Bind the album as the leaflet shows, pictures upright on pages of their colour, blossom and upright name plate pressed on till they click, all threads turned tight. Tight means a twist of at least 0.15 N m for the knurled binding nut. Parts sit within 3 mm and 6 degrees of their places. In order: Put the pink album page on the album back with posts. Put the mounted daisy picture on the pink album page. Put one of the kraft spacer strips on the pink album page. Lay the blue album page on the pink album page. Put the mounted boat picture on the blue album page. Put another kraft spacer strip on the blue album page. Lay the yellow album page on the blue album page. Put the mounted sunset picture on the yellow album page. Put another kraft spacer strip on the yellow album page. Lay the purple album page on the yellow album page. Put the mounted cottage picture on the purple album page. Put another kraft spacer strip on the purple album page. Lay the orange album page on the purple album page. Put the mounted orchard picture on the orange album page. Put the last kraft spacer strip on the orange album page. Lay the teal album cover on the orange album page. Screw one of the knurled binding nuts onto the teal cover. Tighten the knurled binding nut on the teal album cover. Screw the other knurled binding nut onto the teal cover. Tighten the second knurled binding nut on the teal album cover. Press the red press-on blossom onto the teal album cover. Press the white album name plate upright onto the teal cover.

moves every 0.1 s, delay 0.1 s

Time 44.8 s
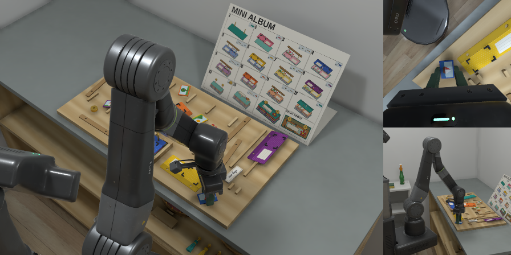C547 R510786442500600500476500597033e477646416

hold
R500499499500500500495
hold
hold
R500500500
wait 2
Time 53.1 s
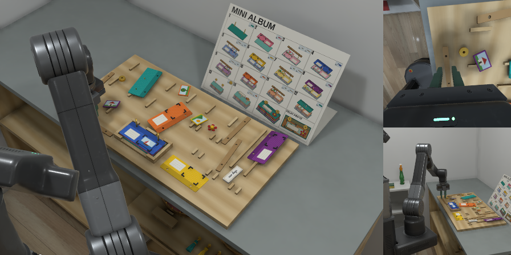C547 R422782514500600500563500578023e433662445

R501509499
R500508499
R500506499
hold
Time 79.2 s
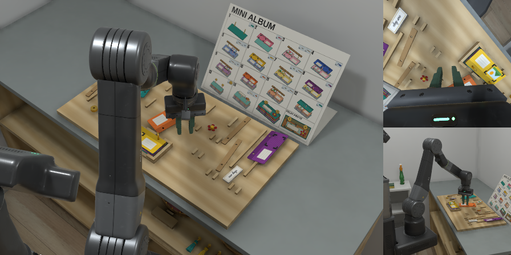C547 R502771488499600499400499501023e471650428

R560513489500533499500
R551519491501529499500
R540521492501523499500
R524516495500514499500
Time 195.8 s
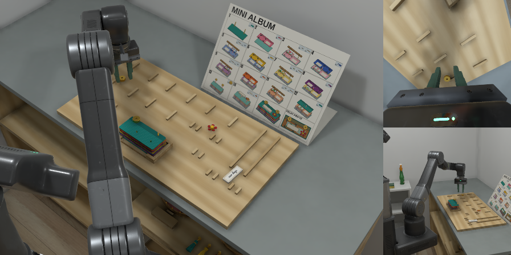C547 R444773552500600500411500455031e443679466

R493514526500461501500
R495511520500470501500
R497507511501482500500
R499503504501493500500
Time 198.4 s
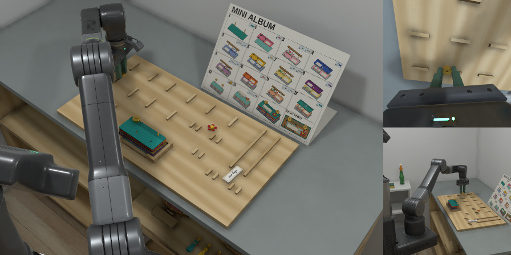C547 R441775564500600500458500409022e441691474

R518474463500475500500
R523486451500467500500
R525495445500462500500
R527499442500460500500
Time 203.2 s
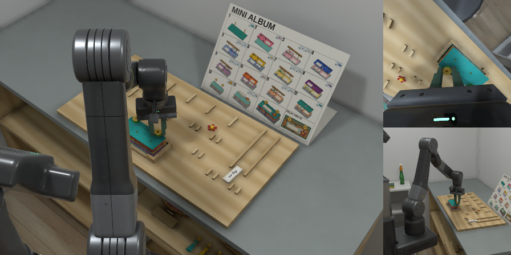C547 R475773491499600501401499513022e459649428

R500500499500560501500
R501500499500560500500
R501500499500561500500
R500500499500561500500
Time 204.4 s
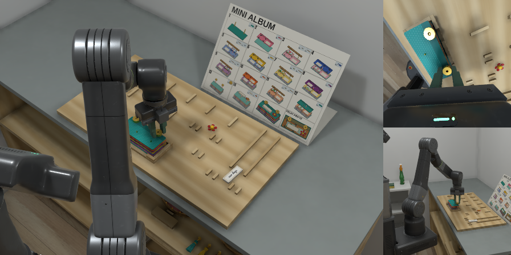C547 R475774491500600500594500534022e458649428

hold
hold
hold
hold
R500499499500496500500
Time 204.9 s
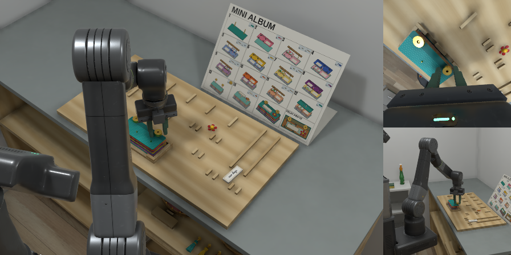C547 R475774491500600500597500524031e458649428

R500499499500475500500
R500499500500453500500
R500499500500442500500
R500499499500440500500
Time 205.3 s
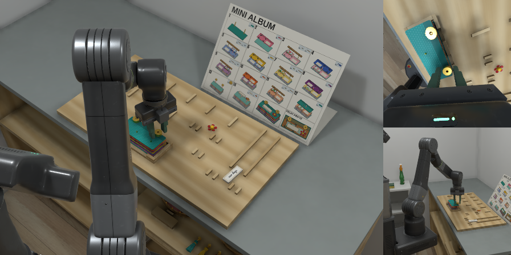C547 R475774491500600500569500573031e458649428

R501499499501440500500
R501500499501440500500
R500500499500440500500
R500499499500439500500
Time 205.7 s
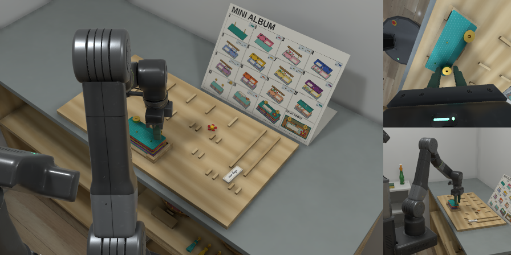C547 R475774491500600501498499600031e459649428

R500499499500439500500
R500499499500440500500
R500500500500440500500
R500500500500440500500
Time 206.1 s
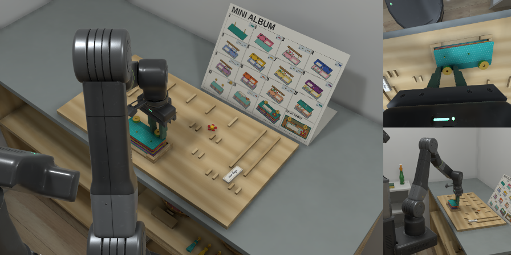C547 R475774491499600501414499551031e459649428

R500499499500440499500
R500499499500439499500
R500499499500439500500
R500500499500440500500
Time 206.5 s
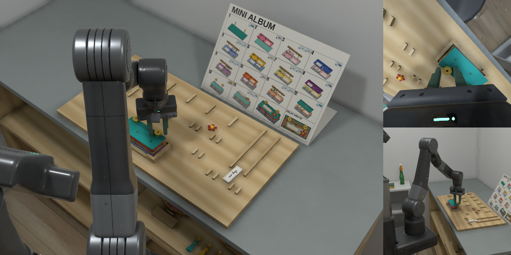C547 R475773491500600500403500476031e459649428

R500499498500440500500
R500499498500440500500
R500499499500440500500
R500500500500440500500
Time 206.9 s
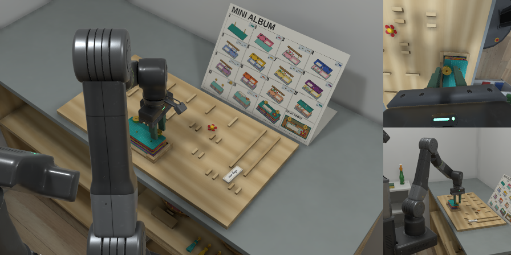C547 R475773491500600499468499405031e459649428

R500499500501439500500
R500499499501439500500
R500499498500440500500
R500500499500440500500
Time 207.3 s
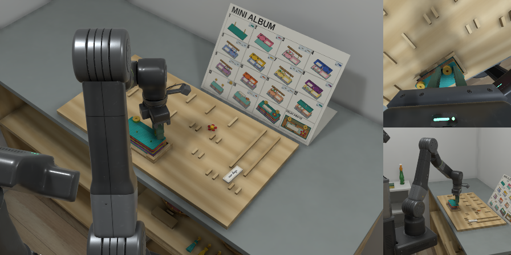C547 R475773491500600500554500416031e458649428

R500499499500440500500
R500499499500444500487
R500499499500464500500
hold
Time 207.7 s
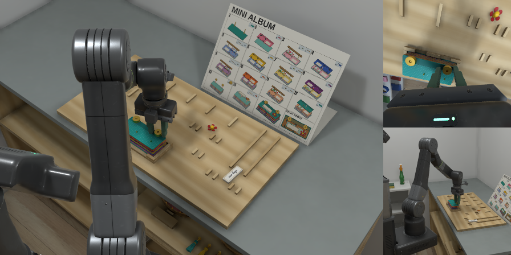C547 R475773491500600500597499475031e458649428

hold
hold
hold
R500500499501500500495
hold
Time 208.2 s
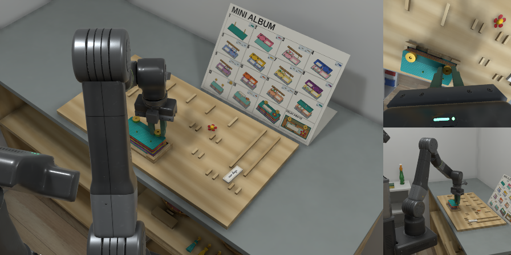C547 R475773491500600500597499477022e458649428

R500500499500500500500
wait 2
R500500499500525500500
R500500499500549500500
R500500499500559500500
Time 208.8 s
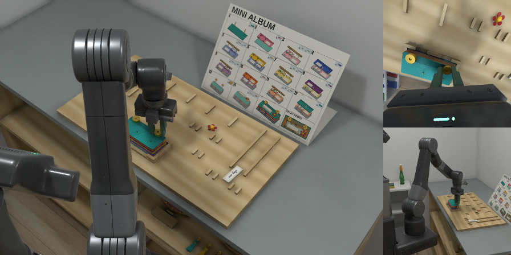C547 R475773491500600500593500464022e458649428

R500500499500560500500
R500500499500561500500
R500500499500560500500
R500500499500560500500
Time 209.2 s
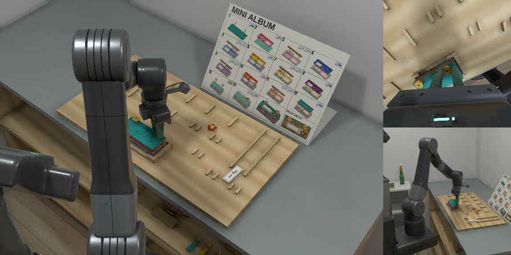C547 R475773491500600500520500402022e458649428

R500500499500561501500
R500500499500561501500
R500500499500560500500
R500500499500560500500
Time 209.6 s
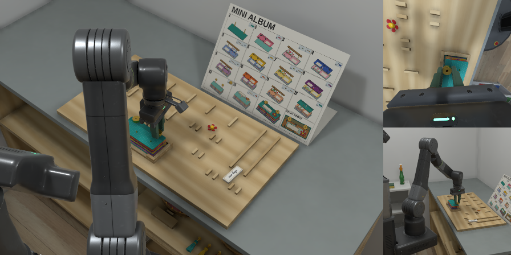C547 R475773491499600500436499423022e459649428

R500500499500560500500
R501500499500560500500
R501500499500560501500
R501500499500561501500
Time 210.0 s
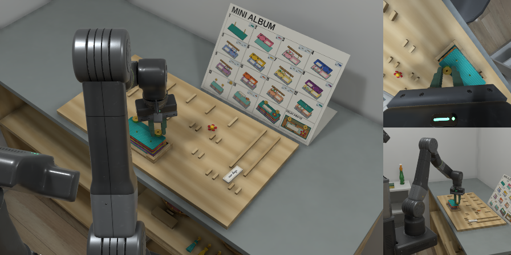C547 R475773491500600500401500490022e459649428

R500500499500561500500
R500500499500560500500
R500500499500560500500
R500500499500561501500
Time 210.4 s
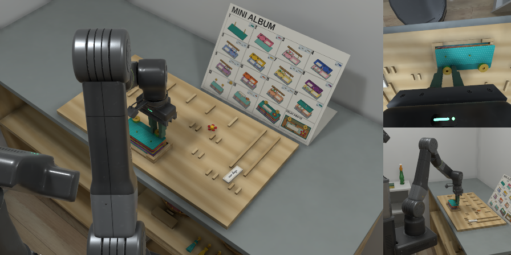C547 R475773491500600501438499579022e458649428

R500500499500561501500
R500500499500560500500
R500500499500560500500
R500500499500560500500
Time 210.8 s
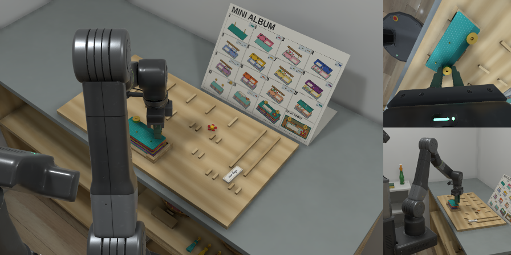C547 R475773491500600501523499597022e458649428

R500501499500560500500
R500501499500561500500
R500501499500557500510
R500501499500535500509
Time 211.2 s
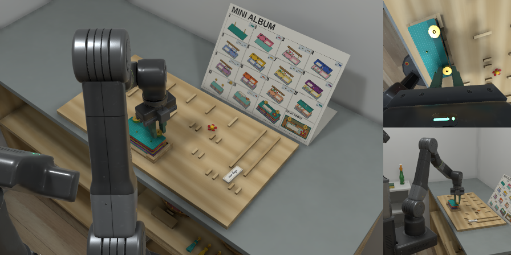C547 R475774491500600500590499543022e458649428

R500501499500513500500
hold
hold
hold
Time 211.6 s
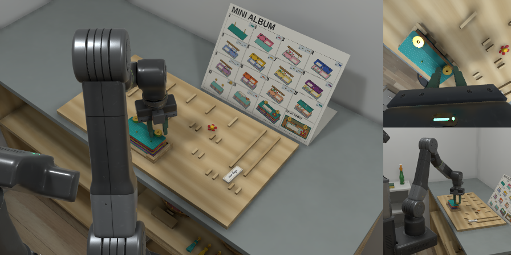C547 R475774491500600500597499523031e458649428

R500499499500495500500
R500499500500475500500
R500499500500453500500
R500499499500442500500
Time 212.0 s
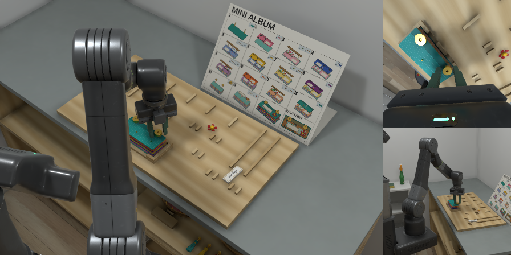C547 R475774491500600500589500546031e458649428

R500499499501440500500
R501499499501440500500
R501499499500440500500
R500499499500439500500
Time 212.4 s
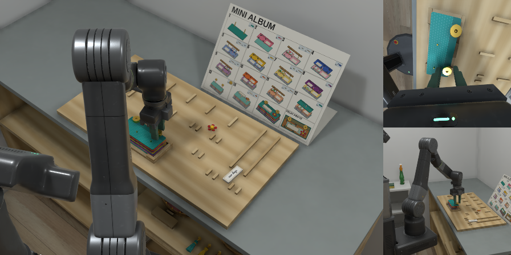C547 R475774491500600501531499595031e458649428

R500500500500439500500
R500500499500440500500
R500500499500440500500
R500499499500440500500
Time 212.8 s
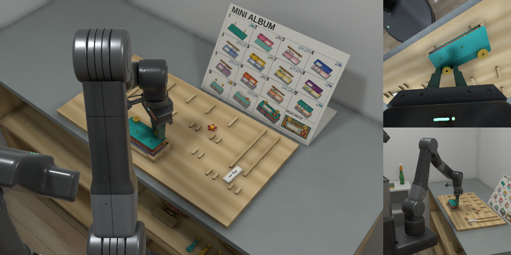C547 R475774491499600501445499583031e459649428

R500499499500439499500
R500499499500439499500
R500499499500440500500
R500499499500440500500
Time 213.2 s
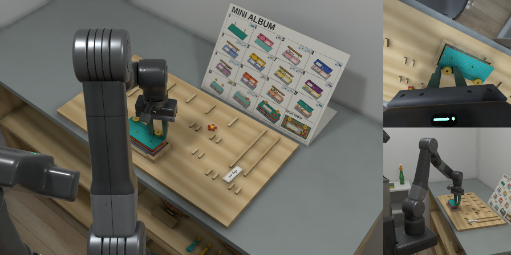C547 R475774491500600500400500509031e459649428

R500500499500440500500
R500500499500440500500
R500499499500440500500
R500499499500439500500
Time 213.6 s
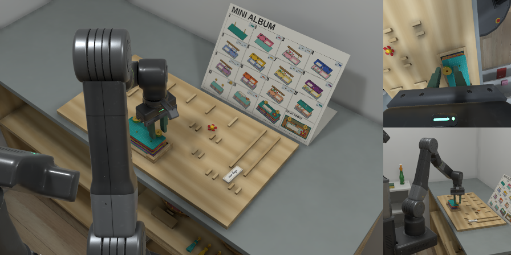C547 R475774491499600500430499428031e459649428

R500499499501439500500
R500499499501440500500
R500499499500440500500
R500500499500440500500
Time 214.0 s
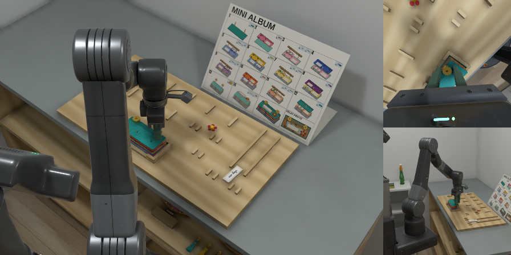C547 R475773491500600500524500403031e458649428

R500500499500440500500
R500499499501440500500
R500499499501444500487
R500499499500464500500
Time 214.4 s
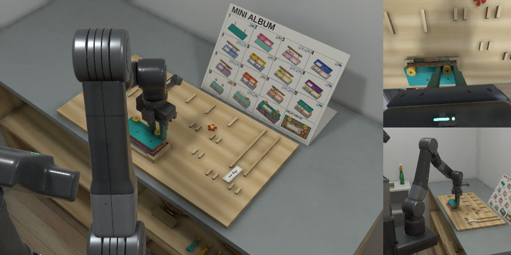C547 R475774491500600500585500448031e458649428

hold
R500499499500498500500
hold
hold
R500500499500500500495
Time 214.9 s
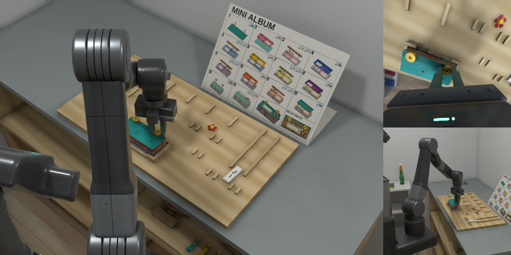C547 R475773491500600500597500477022e458649428

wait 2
R500500499500525500500
R500500499500550500500
R500500499500560500500
R500500499500560500500
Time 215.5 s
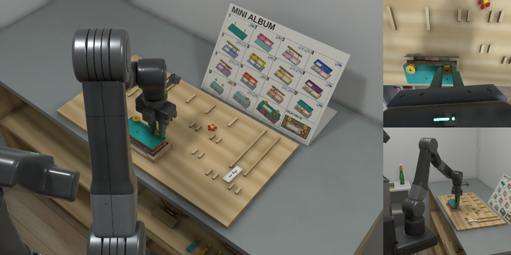C547 R475773491500600500569500428022e458649428

R500500499500560500500
R500500499500560500500
R500500499500561500500
R501500499500561500500
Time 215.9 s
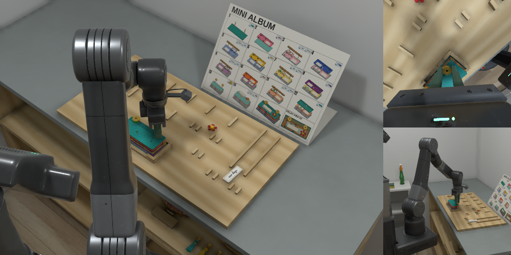C547 R475774491500600500498500400022e458649428

R501500499500560500500
R500500499500560500500
R500500499500561500500
R500500499500561501500
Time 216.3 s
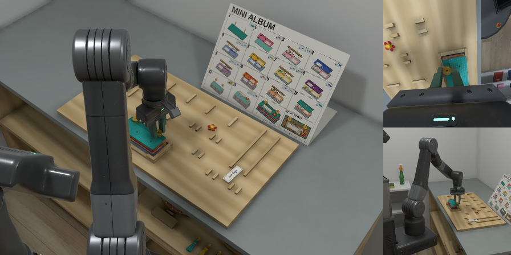C547 R475774491500600500414500449022e458649428

R500500499500560501500
R500500499500560500500
R500500499500560500500
R500500499500561500500
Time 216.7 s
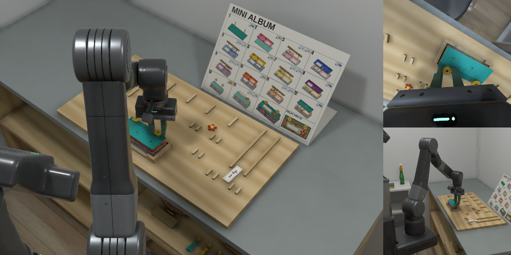C547 R475774491500600500403500524022e459649428

R500500499500561501500
R500500499500560501500
R500500499500560500500
R500500499500561500500
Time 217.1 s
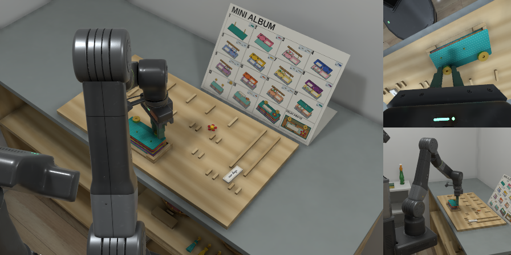C547 R475774491500600501458499591022e459649428

R500500499500561500500
R500500499500560500500
R500500499500560500500
R500501499500560500500
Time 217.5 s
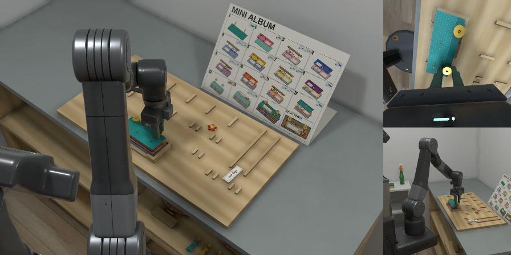C547 R475774491500600500544500590022e458649428

R500501499500561500500
R500501499500557500510
R500501499500536500509
hold
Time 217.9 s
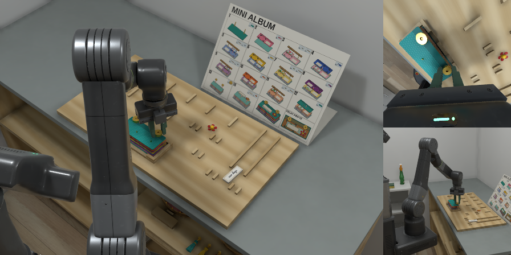C547 R475774491500600500597500524022e458649428

hold
R500499500501496500500
R500499500501475500500
R500499499500452500500
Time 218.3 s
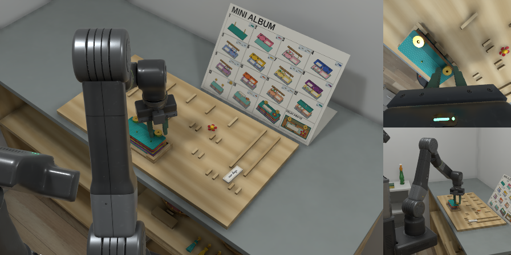C547 R475774491500600501596499529031e458649428

R500499499500442500500
R500499499500440500500
R501499499500440500500
R501500499500440500500
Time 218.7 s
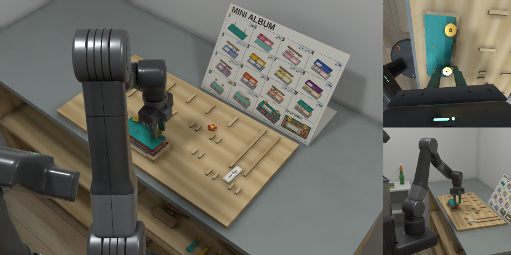C547 R475774491500600501531499595031e458649428

R500500499500440500500
R500499499500439500500
R500499500500439500500
R500499500500440500500
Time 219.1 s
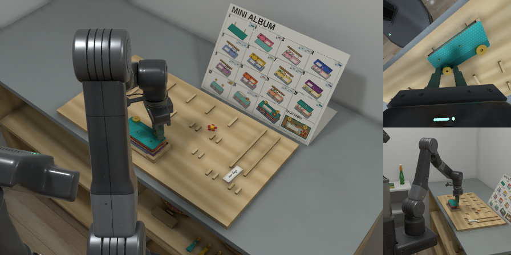C547 R475774491499600501445499584031e459649428

R500500499500440500500
R500499499501440500500
R500499499501440500500
R500499499500439500500
